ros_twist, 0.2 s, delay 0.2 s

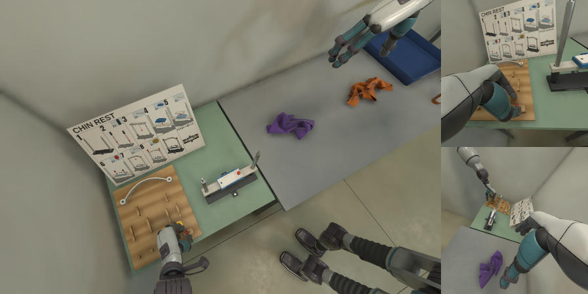R 514 -308 435, 0 0 -100, 59 81 0, 119, tips 21 -14 152, 30 130 154, 6 130 155. L 614 366 55, -2 -32 -95, -100 5 0, 9, tips 22 -37 153, 23 -79 155, 9 -54 92. Base. Camera 501 276 837, 28 -29 -91, -75 -66 -2

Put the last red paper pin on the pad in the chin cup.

right_twist: {linear: {x: 0.000, y: 0.000, z: 0.000}, angular: {x: 0.00, y: 0.00, z: 0.00}}
right_gripper: {position: 0.119}
right_thumb: {thumb_x: 0.000, thumb_y: 0.000, thumb_z: 0.000}
right_index: {index_x: 0.000, index_y: 0.000, index_z: 0.000}
right_middle: {middle_x: 0.000, middle_y: 0.000, middle_z: 0.000}
left_twist: {linear: {x: 0.001, y: -0.006, z: 0.003}, angular: {x: 0.68, y: -0.13, z: 0.01}}
left_gripper: {position: 0.009}
left_thumb: {thumb_x: 0.000, thumb_y: 0.000, thumb_z: 0.000}
left_index: {index_x: 0.000, index_y: 0.000, index_z: 0.000}
left_middle: {middle_x: 0.000, middle_y: 0.000, middle_z: 0.000}
cmd_vel: {linear: {x: 0.000, y: 0.000}, angular: {z: 0.00}}
